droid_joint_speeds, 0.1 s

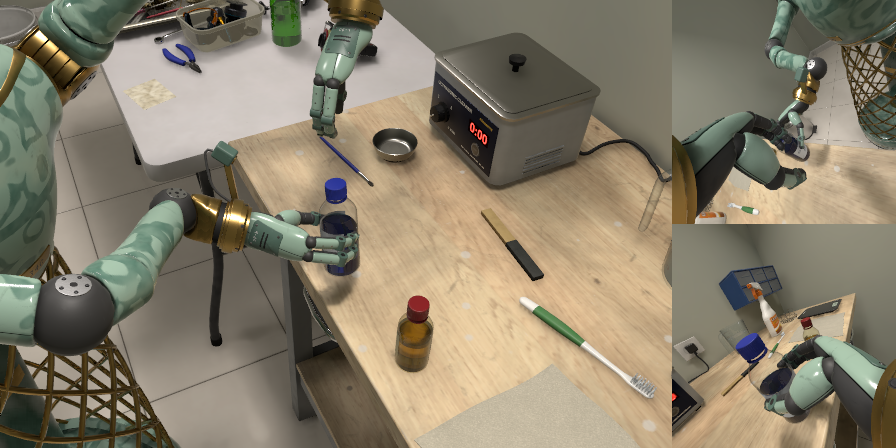R joints 76 -17 73 82 2 82 1, 433 191 89, 53 77 -34, 82 -57 0, 39, tips 7 12 104, 18 63 105, 4 65 105. L joints 140 14 -33 67 -138 94 52, 393 282 188, 0 -1 -100, -6 100 -1, 38, tips 13 -14 104, 21 -64 105, 5 -64 105. Torso joints 619. Camera 630 -376 675, -24 68 -69, 94 33 0

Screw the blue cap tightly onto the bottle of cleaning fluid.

[-0.04, 0.06, 0.09, -0.21, 0.11, 0.35, 0.08, 0.70, 0.000, 0.000, 0.000, 0.000, 0.000, 0.000, 0.000, 0.000, 0.000, 0.26, 0.01, -0.36, 0.43, 0.20, -0.43, 0.25, 0.53, 0.000, 0.000, 0.000, 0.000, 0.000, 0.000, 0.000, 0.000, 0.000, 0.000]
